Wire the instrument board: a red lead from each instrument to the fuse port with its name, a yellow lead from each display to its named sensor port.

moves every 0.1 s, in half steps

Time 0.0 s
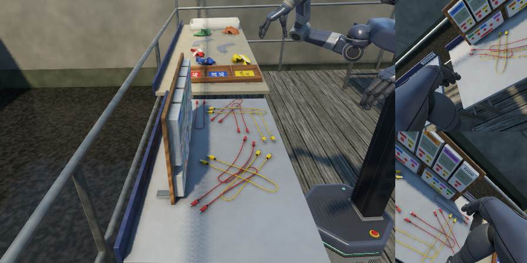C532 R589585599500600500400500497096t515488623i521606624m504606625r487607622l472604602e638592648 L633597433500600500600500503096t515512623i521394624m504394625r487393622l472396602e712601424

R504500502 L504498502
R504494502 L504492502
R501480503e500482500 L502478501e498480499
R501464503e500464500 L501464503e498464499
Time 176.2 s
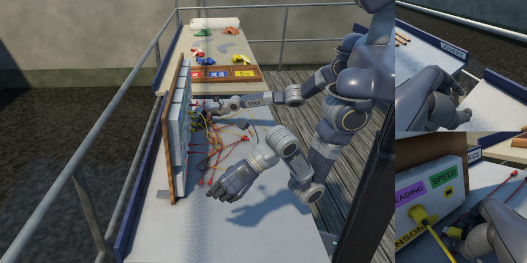C532 R496702589439574471454497589008t517530625i515562626m507544574r490540566l479539560e613649559 L505644396448579533558503582015t515474624i515432626m506456574r490460566l479461559e585670423

Rt498506500i501494500
Rt498502499i500498499
Rt499511496i502490496m500500499r500500499l500500499
Rt500521492i503481492m500500497r500500497l500500497
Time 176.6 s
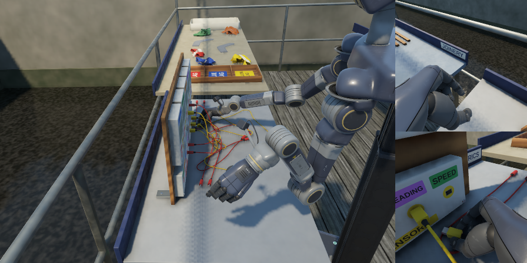C532 R496702589439574471454497589006t517531625i516559625m507544574r490540565l479539559e613649559 L505644396448579533558503581015t515474624i515432626m506456574r490460566l479461559e585670423

R504502502t500527489i504476489l501500497
R517488507t500526490m500500497r500500497
R536474513m500500497r500500497l501501498
R558464518t501517494i500483493m500500497l501500498
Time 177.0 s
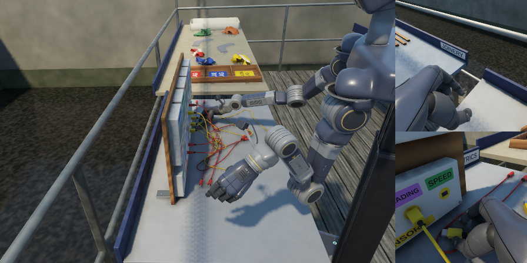C532 R499700591439574472454497589003t514533624i519559625m507544570r490540562l479540556e617651560 L505645396448579533558503581015t515474624i515432626m506456574r490460566l479461559e585670423

R575460519t503510497i498489496m500500497r500500497l500500498
R578456516500510500500t505512497i500488496m500500497l500500498
R568456509501520498500t504516495i502486495m500500497r500501497l500500498e554532475
R544460504501528498500t503518494i503483494m500500497l500501498e524526469
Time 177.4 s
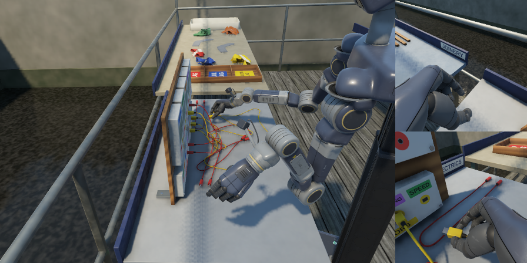C532 R515691595438575477461496592004t517532624i516559625m507544566r490540559l479540553e632658558 L506644396448579533558504582015t515474624i515432626m506456574r490460566l479461559e585670423

R520466498501532498500t502520493i503481493m500500497l500501498e498520469
R505472493501534498500t503523492i504478491r499501498e481514474
R497474492501536498500t503525490i505476489m500501498l500501499e471504481
R488476493501536498500r500501499e458494491
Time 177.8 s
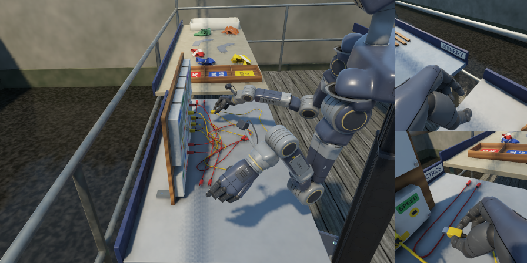C532 R517684595435576493486496599004t517533624i516559625m507545563r490542556l478541551e630661552 L505644396448579533558503582015t515474624i515432626m506456574r490460566l479461559e585670422

R475480493500534500500r500502499
R452494495500526500500t501517494i503483493
R435504498500516500500t501510497i502490496
R439508500500508500500
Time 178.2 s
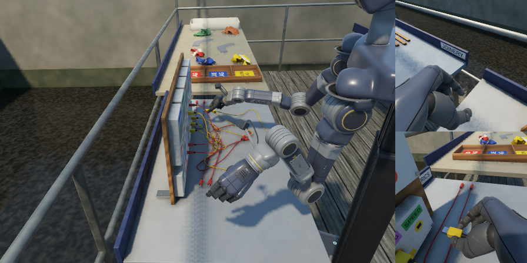C532 R507683595435576506505496600005t517533624i516559625m507545563r490543556l478542551e616656552 L505644396448579533558503582015t515474624i515432626m506456574r490460566l479461559e585670423

R457508499t501514496i502487495
R478504499t501516495i503484494
Rt501514496i502486496
Rt500511497i501489497
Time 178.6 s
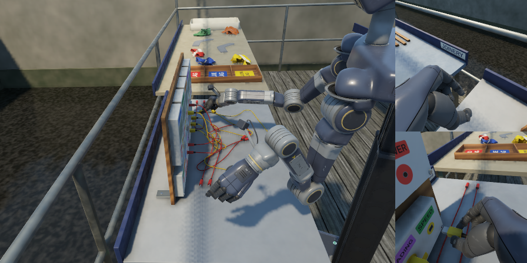C532 R501684595435576507507496600004t518533624i516559625m507545563r490543556l478542551e610652552 L505644396448579533558503581015t515474624i515432626m506456574r490460566l479461559e585670423

hold
Ri502488496
hold
hold
R502500501
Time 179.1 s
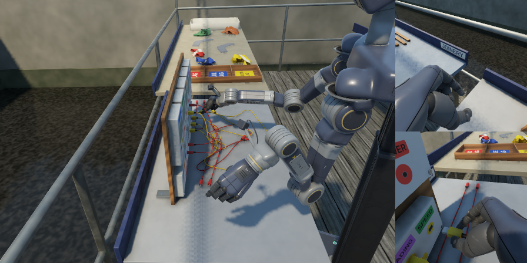C532 R501684595435576507506496600005t517533624i516560626m507545563r490543556l478542551e610652552 L505644396448579533558503581015t515474624i515432626m506456574r490460566l479461559e585670422

hold
hold
R503498499
hold
R494500499501498498500
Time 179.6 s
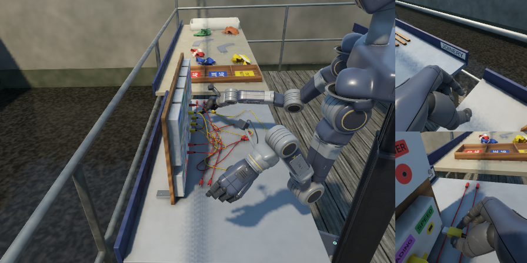C532 R501684595435576507506496600005t517533624i516560626m507545563r490543556l478542551e610652552 L505644396448579533558503581015t515474624i515432626m506456574r490460566l479461559e585670422

R473500502504494495500
R465498500506494496500
R472498499
R483498499t501511497
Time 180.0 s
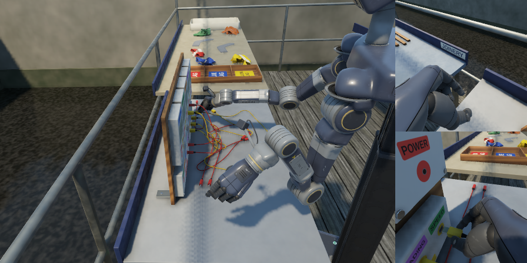C532 R494685595437577507503493600005t517532624i516559626m507545563r490543556l478542551e604648552 L505645396448579533558503582015t515474624i515432626m506456574r490460566l479461559e585670423

R489496500
R492496499
hold
Rt501512496i502487495
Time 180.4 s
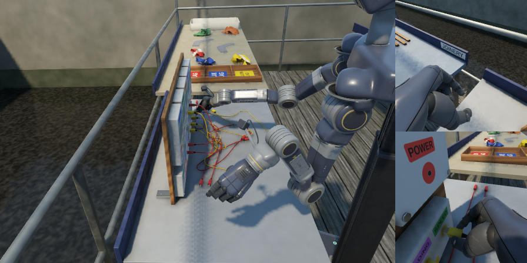C532 R493685595437577507503493600005t517532624i516559625m507545563r490543556l478542551e602647552 L505644396448579533558503581015t515474624i515432626m506456574r490460566l479461559e585670423

Rt502515495i503485494
Rt502518494i503483493
R498500499497498503500t503527489i505474488m500500501r500500501
R496500498492496509500t505537482i508465480
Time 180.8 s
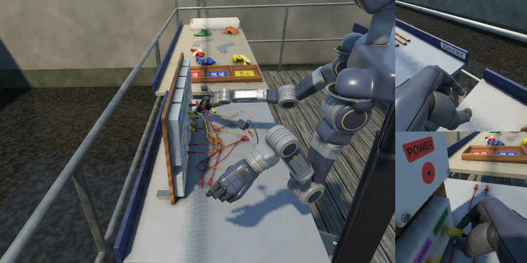C532 R493685595436577505503495600004t517533624i516559625m507545563r490543556l478542551e602647552 L505644396448579533558503581015t515474624i515432626m506456574r490460566l479461559e585670423

R493500497491496511500t505538480i508463478
R489498495t505538480
R488498493m500500499r500500499
R484496491i509462477
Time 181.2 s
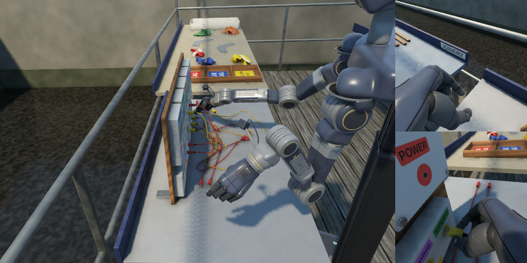C532 R492685595433574502502499600003t517534624i516559625m507545563r490543556l478542551e603647552 L506644396448579533558504581015t515474624i515432626m506456574r490460566l479461559e585670423

R482496490
R483496488
R481494488499498502500
R478494486
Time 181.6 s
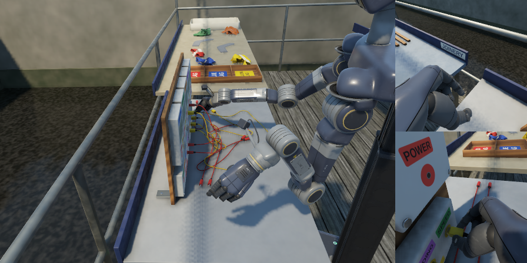C532 R491685595434575503503499600002t515535623i515560625m507545562r490543556l478542551e601646552 L506644396448579533558504581015t515474624i515432626m506456574r490460566l479461559e585670423

R476496485t507535482i508461478
R472496484t505536481
hold
R477494483
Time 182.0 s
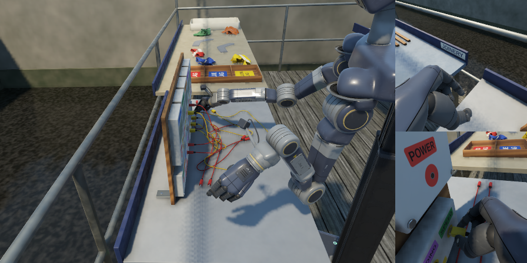C532 R490685595434575503503499600001t511538622i515562626m507545562r490543556l478542551e600645551 L506644397448579533558504581015t515474624i515432626m506456574r490460566l479461559e585670423

R478496484
hold
hold
R492498492t505518493i504477491
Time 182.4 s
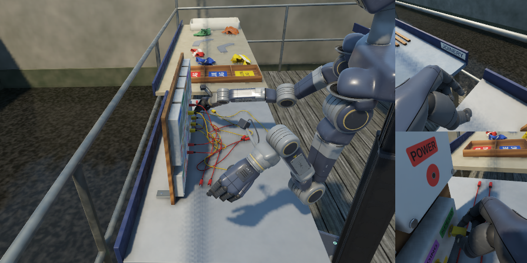C532 R490685595434575503503499600001t511539622i515563626m507545562r490543556l478542551e599644551 L506644396448579533558504581015t515474624i515432626m506456574r490460566l479461559e585670423

R501500498t500499500i500499500
R500500500t500499500i500501500
R501500498t500498500i500502500e505498509
R512500498502500501500t500497500i500503500
